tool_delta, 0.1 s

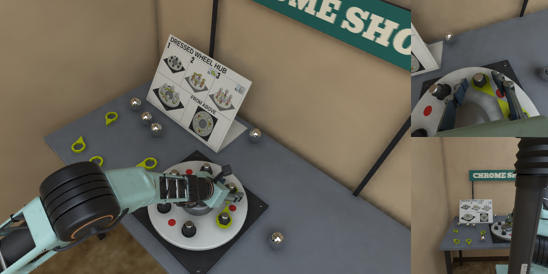R 130 877 576, 50 71 49, 72 -2 -70, 69. Base. Camera 951, 4 74 67, 100 -6 0

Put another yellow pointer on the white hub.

R501500498500500500499 B500500500
